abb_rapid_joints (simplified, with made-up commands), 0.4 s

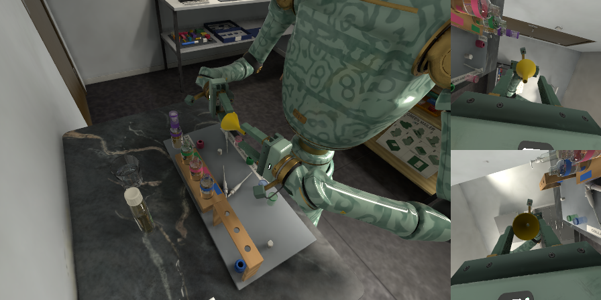R joints 8 26 -20 115 121 -62 34, 393 -41 211, 19 98 0, 0 0 -100, 53. L joints 14 40 -34 117 125 -40 23, 388 40 210, 22 -97 -2, 0 -2 100, 52. Torso joints 322. Base. Camera 645 369 607, -35 -57 -74, -88 47 6
T_ROB_R: MoveAbsJ [7.8,25.6,-19.5,114.5,120.6,-61.7,34.4], v10, fine, tool0;
T_ROB_R: g_MoveTo 53.1;
T_ROB_L: MoveAbsJ [13.8,39.7,-34.4,117.4,125.4,-40.2,22.9], v10, fine, tool0;
T_ROB_L: g_MoveTo 52.4;
Set_torso [321.6];
Set_base [0.0,0.0,0.0];

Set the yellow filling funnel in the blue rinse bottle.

T_ROB_R: MoveAbsJ [12.1,28.4,-22.0,116.6,111.4,-59.7,41.0], v50, fine, tool0;
T_ROB_R: g_MoveTo 51.3;
T_ROB_L: MoveAbsJ [32.5,44.9,-45.7,115.0,106.5,-39.5,44.9], v200, fine, tool0;
